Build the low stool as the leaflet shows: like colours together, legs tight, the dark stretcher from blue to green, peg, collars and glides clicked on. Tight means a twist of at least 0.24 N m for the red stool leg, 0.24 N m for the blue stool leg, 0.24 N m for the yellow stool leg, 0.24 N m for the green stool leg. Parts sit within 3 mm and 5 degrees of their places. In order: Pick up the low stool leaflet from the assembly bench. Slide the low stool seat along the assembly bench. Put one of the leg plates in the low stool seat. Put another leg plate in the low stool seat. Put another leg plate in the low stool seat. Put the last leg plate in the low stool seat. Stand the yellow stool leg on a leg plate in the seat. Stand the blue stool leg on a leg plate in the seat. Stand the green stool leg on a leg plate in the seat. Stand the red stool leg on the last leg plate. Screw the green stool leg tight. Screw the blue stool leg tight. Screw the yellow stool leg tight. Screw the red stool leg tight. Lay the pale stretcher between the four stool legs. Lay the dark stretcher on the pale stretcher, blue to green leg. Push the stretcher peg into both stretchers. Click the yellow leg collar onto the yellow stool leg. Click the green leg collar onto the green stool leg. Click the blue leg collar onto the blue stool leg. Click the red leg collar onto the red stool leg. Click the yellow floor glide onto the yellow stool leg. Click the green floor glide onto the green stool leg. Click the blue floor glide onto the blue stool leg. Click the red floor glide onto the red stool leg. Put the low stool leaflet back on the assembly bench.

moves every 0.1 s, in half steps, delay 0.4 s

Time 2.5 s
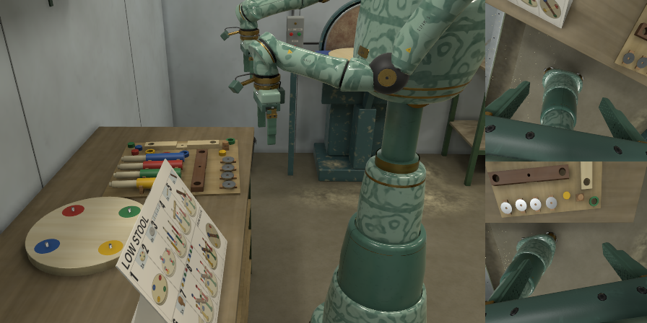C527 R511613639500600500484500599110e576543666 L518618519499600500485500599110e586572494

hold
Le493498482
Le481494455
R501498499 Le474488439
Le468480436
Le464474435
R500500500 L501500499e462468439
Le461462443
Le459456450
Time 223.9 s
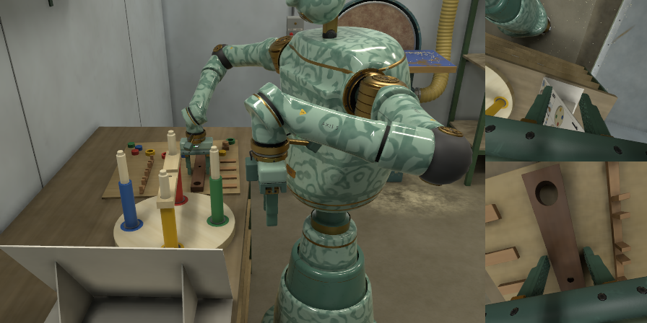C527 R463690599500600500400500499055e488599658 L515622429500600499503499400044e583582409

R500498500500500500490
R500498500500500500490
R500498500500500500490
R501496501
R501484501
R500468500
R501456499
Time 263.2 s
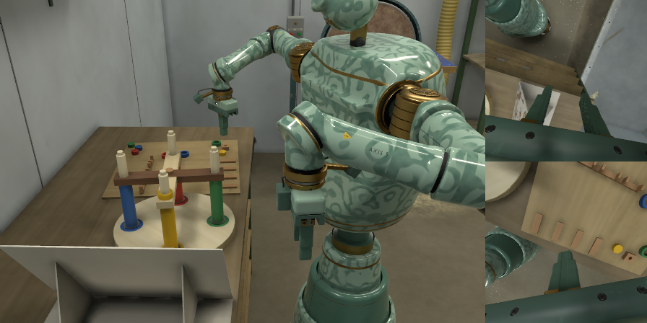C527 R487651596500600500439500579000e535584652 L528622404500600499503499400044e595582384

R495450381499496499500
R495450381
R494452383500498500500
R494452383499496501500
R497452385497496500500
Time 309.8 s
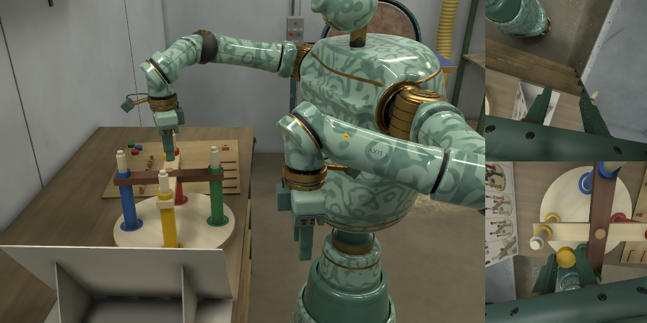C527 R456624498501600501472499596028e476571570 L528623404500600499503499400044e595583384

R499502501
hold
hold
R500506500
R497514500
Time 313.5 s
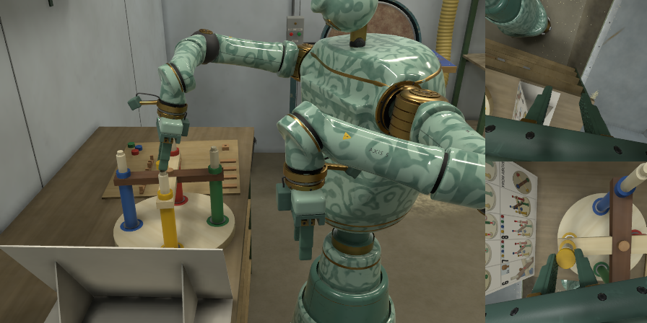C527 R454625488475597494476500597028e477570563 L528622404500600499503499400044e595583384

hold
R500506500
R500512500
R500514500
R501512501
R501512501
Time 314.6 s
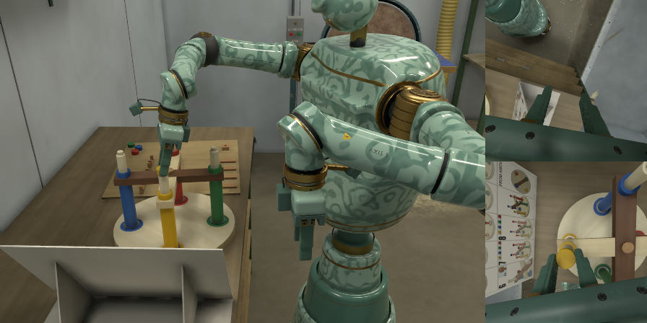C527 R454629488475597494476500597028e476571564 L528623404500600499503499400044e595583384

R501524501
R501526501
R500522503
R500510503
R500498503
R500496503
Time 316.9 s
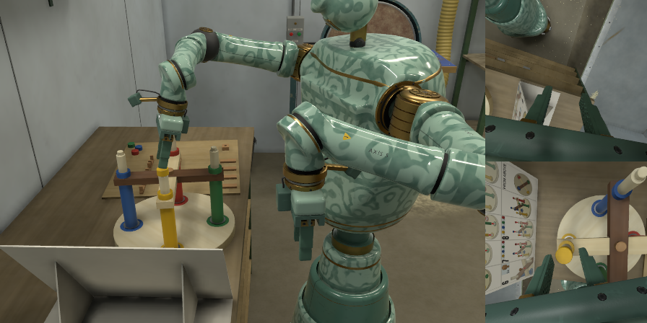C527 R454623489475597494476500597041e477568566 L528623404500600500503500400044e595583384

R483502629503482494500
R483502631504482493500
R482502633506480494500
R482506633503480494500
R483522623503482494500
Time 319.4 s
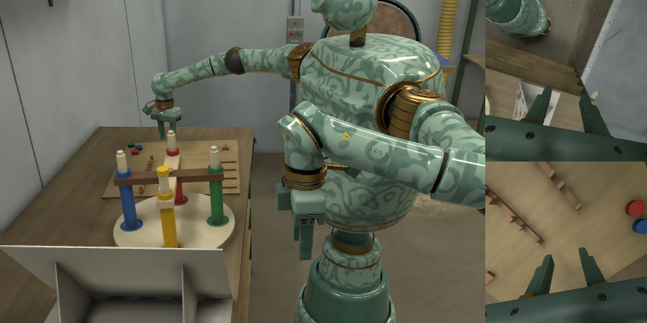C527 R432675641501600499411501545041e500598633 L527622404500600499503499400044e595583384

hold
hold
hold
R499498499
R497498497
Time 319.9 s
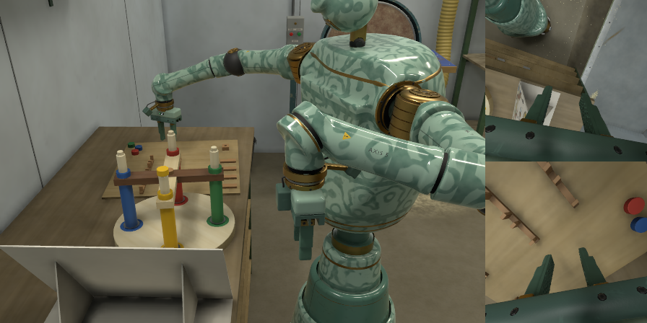C527 R431676642501600500411500545041e500598633 L528622404500600499503499400044e595583384

R499500499
hold
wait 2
B499499501
B498496503
B496491506
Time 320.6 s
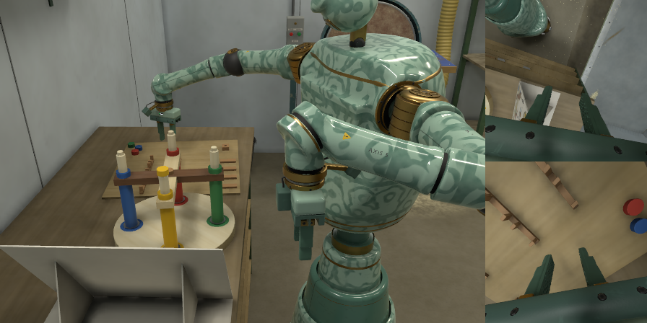C527 R431676641501600500411500545041e499598632 L528623404500600499503499400044e595583384

B493487509
B491482512
B489478515
B487474518
B485470520
B484467523
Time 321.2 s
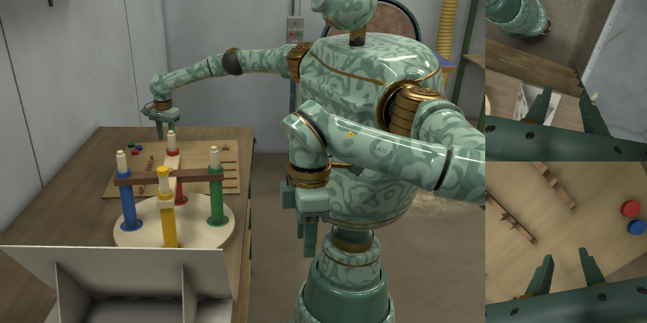C527 R429676642501600500410500543041e498598635 L530623407500600500504500400044e598583388

B483464525
B481461526
B480459527
B480458529
B479457530
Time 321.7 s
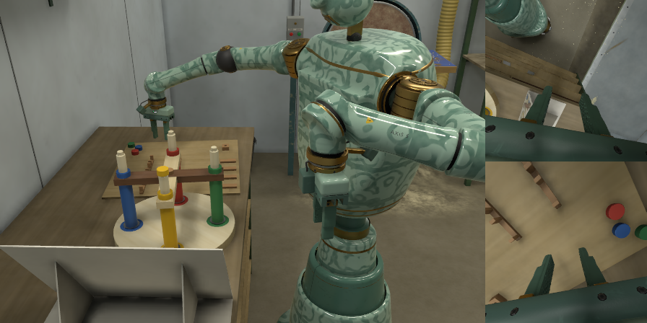C527 R423676648501600500407500537041e492598645 L540623420500600500512500401044e609583406

B479456530
B479457529
B479458528
B480458529
B481460527
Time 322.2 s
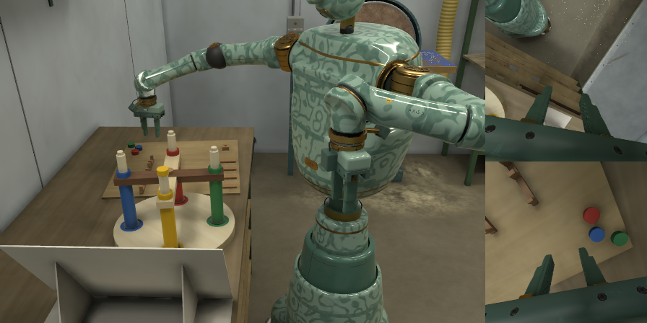C527 R412676655501600500404500526041e481598659 L553623441500600500522499402044e623583435

B482463525
B483465524
B485468522
B486471520
B488476516
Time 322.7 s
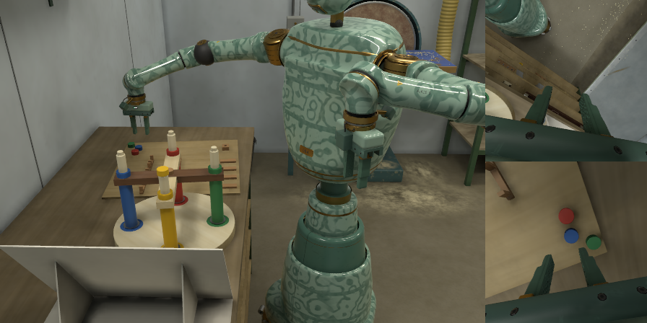C527 R402676660500600500401500517041e469598673 L564622462500600499532499405044e635583465

B490480513
B491484511
B494488509
B497493505
hold
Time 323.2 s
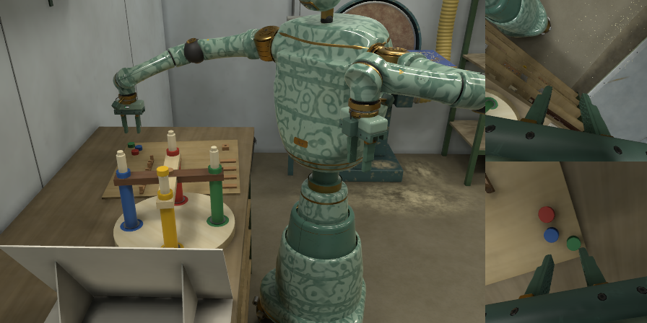C527 R392676665501600500400501508041e458598682 L571622481501600499540499408044e641583488

hold
hold
hold
hold
hold
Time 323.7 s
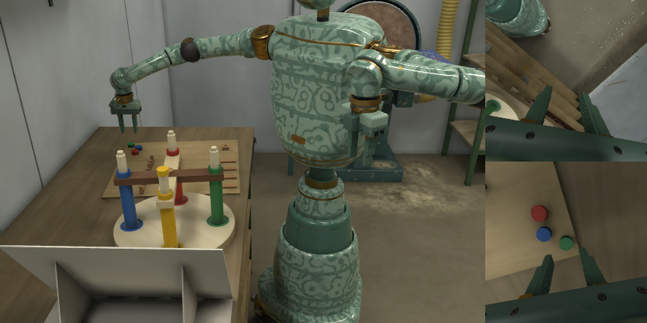C527 R389676666501600500400501505041e455598684 L573622487501600499543499409044e642583496

hold
R500528503
R499556504
R500560503
R499550501500500503500
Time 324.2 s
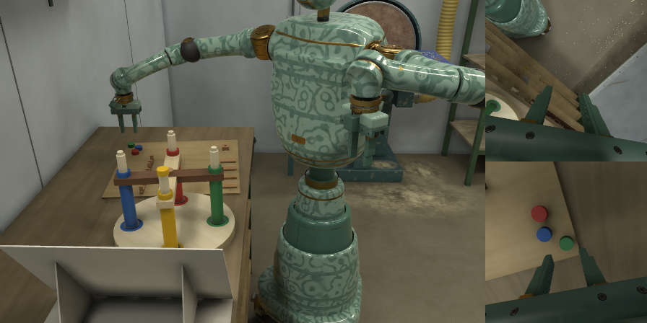C527 R389676665500600500400500505041e455598684 L573622487501600500542499409044e642583496

R500534500
R501520501
R500510500
R500504500500500500460
hold
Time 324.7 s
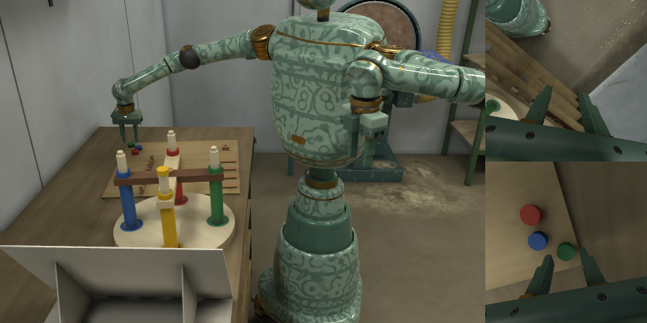C527 R389688666500600500400500505041e454605679 L572622487501600500542499409044e642583495

hold
hold
R500496500
R500486500
R501472501
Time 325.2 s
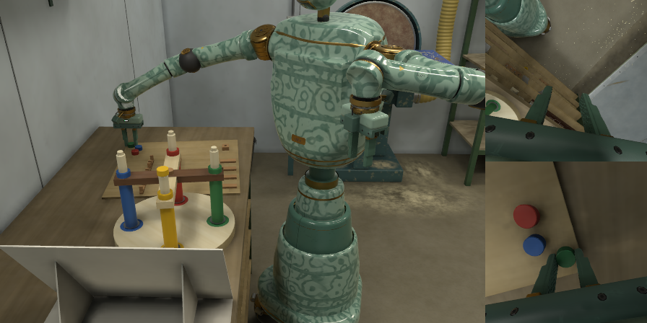C527 R389691666500600500400500505028e454607677 L573622487501600500542499409044e642583496

R501460501
R503454497
R511452483
R524454465
R540452441
R553450420
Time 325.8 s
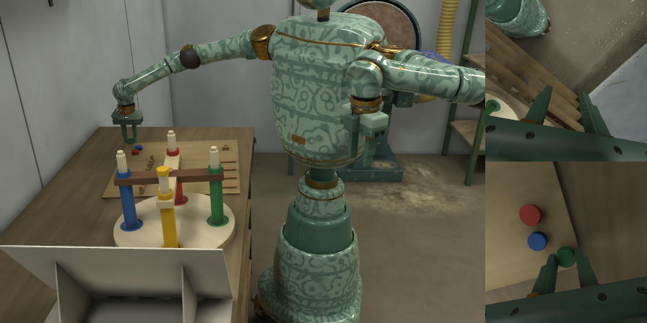C527 R389686666499600500400499505028e455604681 L573622487501600500542499409044e642583496

R562452406
R566454402e497482500
R566454402499502496500e493482490
R566454399
R566454399
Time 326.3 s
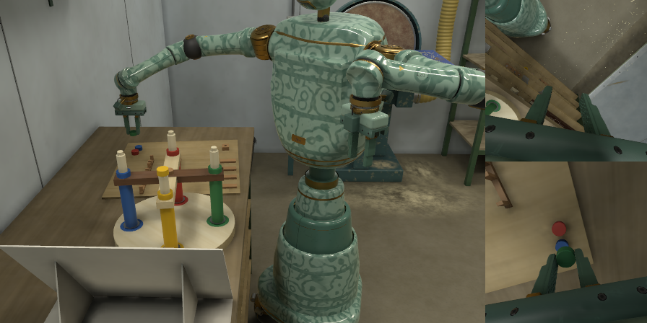C527 R397672653499600500400499505028e457596689 L573622487501600500542499409044e642583495

R566452399
R566452399
R566454399
R567454400
R567454400
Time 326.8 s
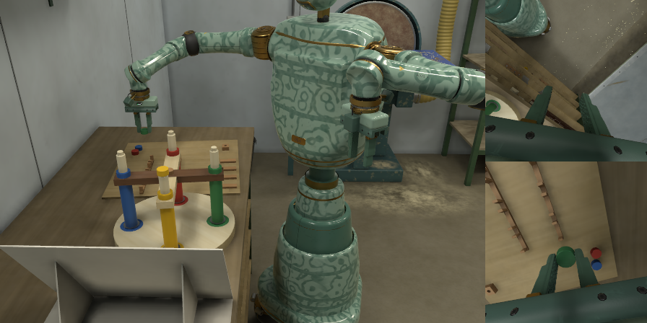C527 R415660626499600500400499506028e455592686 L573622487501600500542499409044e642583495

R566452399
R563452402
R566452402e494466408
R565454403500502500500
R565452400
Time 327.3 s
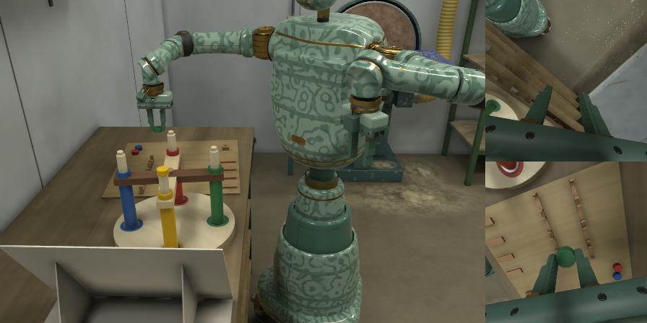C527 R431648602500600500400500506028e449589670 L573622487501600500542499409044e642583495

R566452402
R565452403
R565454403
R565458403
R565464400
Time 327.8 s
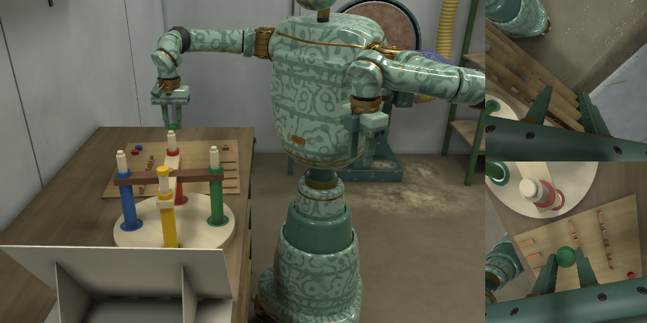C527 R451634572500600501400500507028e449580644 L573622487501600500542499409044e642583495

R567474397
R566488399497502500500
R557500410
R547510425497500500500
R530516454
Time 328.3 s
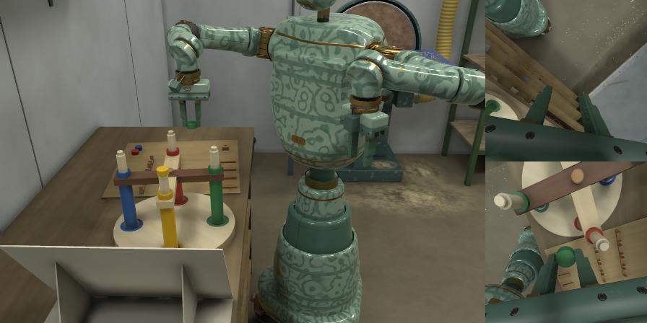C527 R469622544500600501400500507028e460571616 L573622487501600500542499409044e642583495

R514518478
R501510493
hold
R500500500
hold
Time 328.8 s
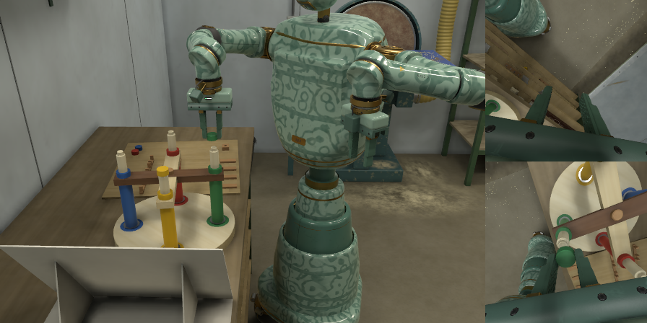C527 R483622523500600501400500508028e477573594 L573623486501600500542499409044e642583495

hold
R500506503
R500514506
R500516503
R501516501
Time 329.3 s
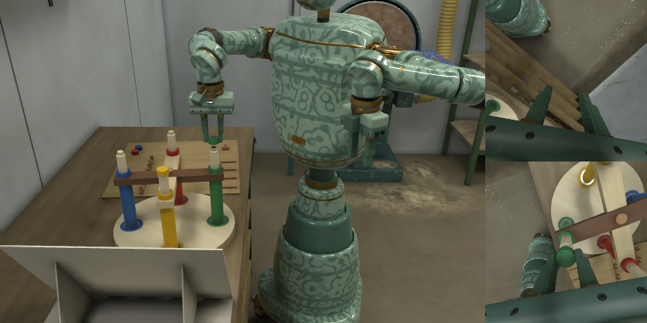C527 R484624521500600500400500508028e478574594 L573623487500600500542499409044e642583495

R501514501
R499512501
hold
R501502501
hold
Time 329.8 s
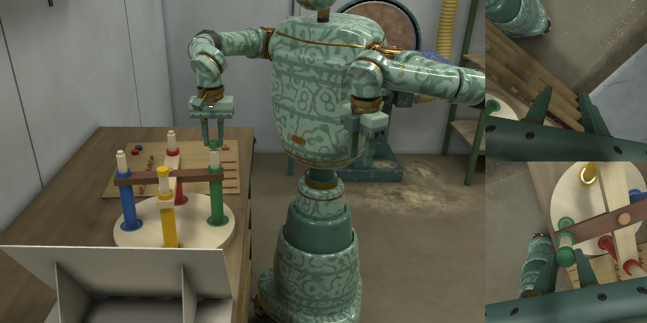C527 R484627522500600500400500508028e477575594 L573623487501600500542499409044e642583495

hold
R501512501
R501522501
R500522503
R500518503
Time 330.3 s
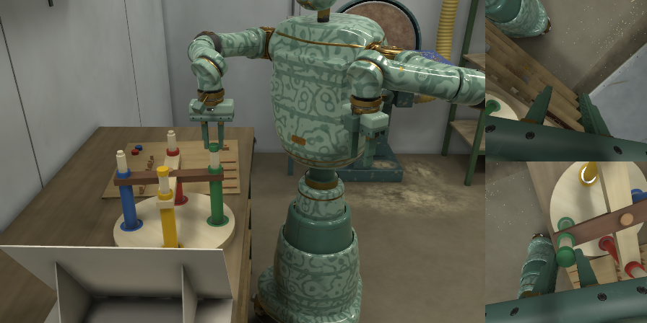C527 R484629522500600500400500508028e477576594 L573623487501600500542499409044e642583495

R500506503
R500494503
R500492503
hold
hold
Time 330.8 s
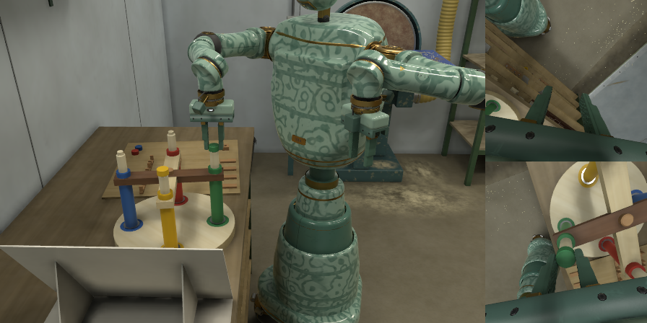C527 R484629521500600499400500508028e477577594 L573623487500600500543499409044e642583495

hold
R500494503
R500496503500500500512
R500498503
hold
R501500501
R501496501
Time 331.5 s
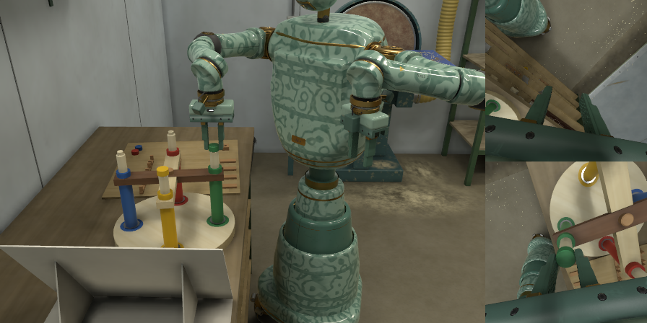C527 R484629521500600500400500508028e477577594 L573623486501600500542499409044e642583495

R501476501
R500458503
R493464518
R484482541500504500500
R467500569500506500500
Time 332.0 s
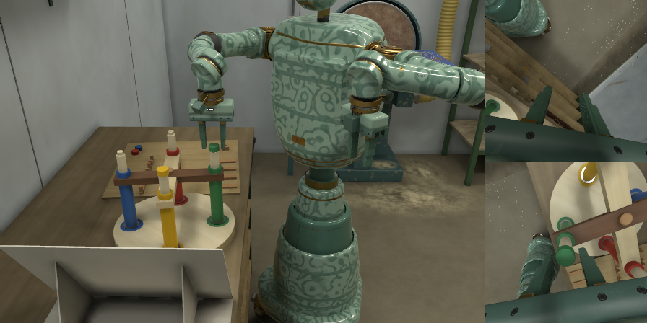C527 R484628522500600500400500508040e477576594 L573623486501600500542499409044e642583495

R455516591501508499500
R449528608501510499500
R448534613501510499500
R448536613501510499500
R449536614501510499500
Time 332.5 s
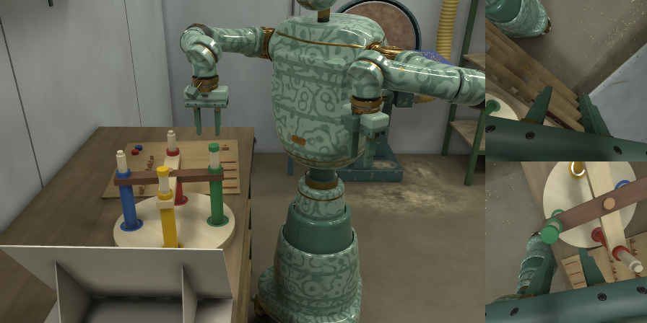C527 R478623533499600499401499511040e469572602 L573623486500600500542500409044e642583495

R449538614501510499500
R449536611503510500500
R449536611503510500500
R448538613501510499500
R448538613501508499500
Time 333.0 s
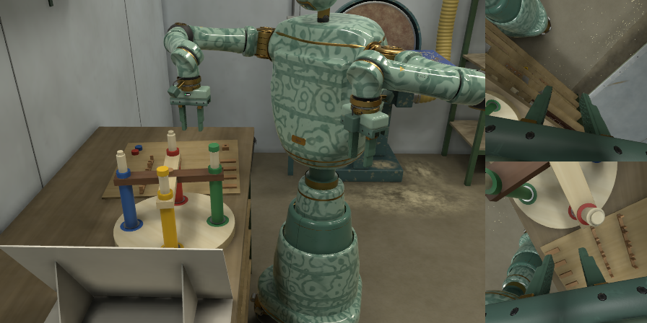C527 R464632563500600499402500520040e452576632 L573623487500600500542500409044e642583495

R447536614503508500500
R448536613503510500500
R449534611501510501500
R448534613501510501500
R449536611500510500500
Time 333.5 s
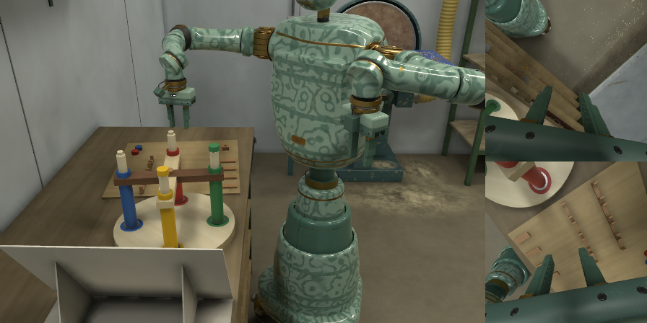C527 R450642593500600499404500529040e448583663 L573622487500600500542500409044e642583495

R449536611500510500500
R449534611501510501500
R449534608501510501500
R448534610501510501500
R449534608500510500500
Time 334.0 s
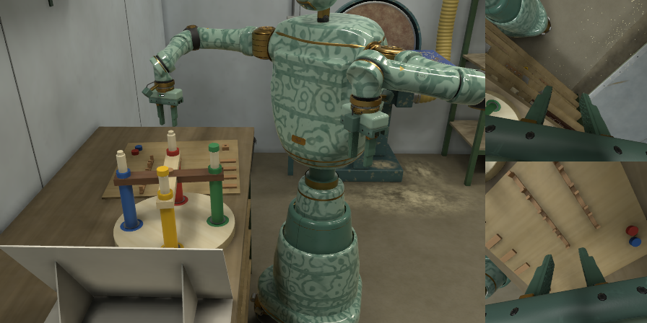C527 R437651621500600499407500537040e457588691 L573622487500600500542500409044e642583495

R449534611500510500500
R449534611501508501500
R448534610501508501500
R449534608501510501500
R449534608501510501500
